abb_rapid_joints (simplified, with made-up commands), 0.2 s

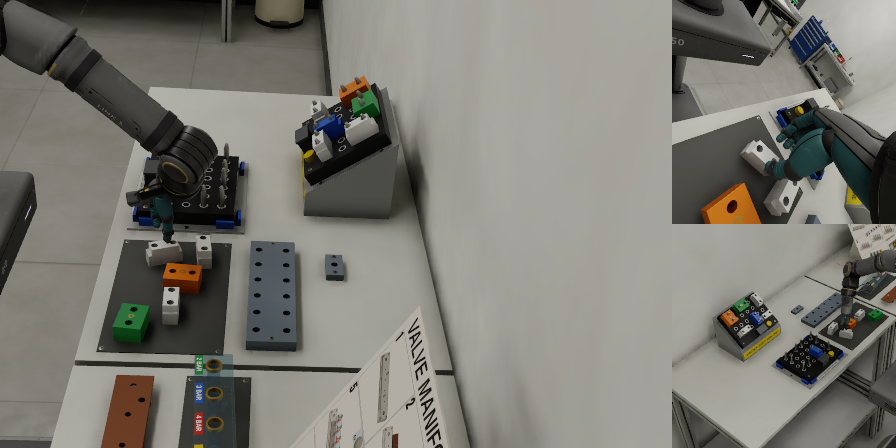R joints 24 29 10 98 26 77 -135, 420 -18 65, 0 0 -100, -35 94 0, 29, tips 12 18 105, 18 60 105, 3 61 105. Torso joints 525. Base. Camera 568 -1222 880, 8 83 -55, 100 -5 8
MoveAbsJ [24.1,28.7,10.5,98.1,25.7,77.3,-135.4], v10, fine, tool0;
g_MoveTo 29.3;
Set_thumb [12.2,18.5,104.7];
Set_index [17.9,60.1,105.3];
Set_middle [3.2,60.6,105.2];
Set_torso [524.7];
Set_base [0.0,0.0,0.0];

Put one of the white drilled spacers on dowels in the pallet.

MoveAbsJ [23.8,29.9,10.6,98.8,25.8,75.4,-135.9], v30, fine, tool0;
g_MoveTo 28.9;
Set_thumb [12.4,18.3,104.7];
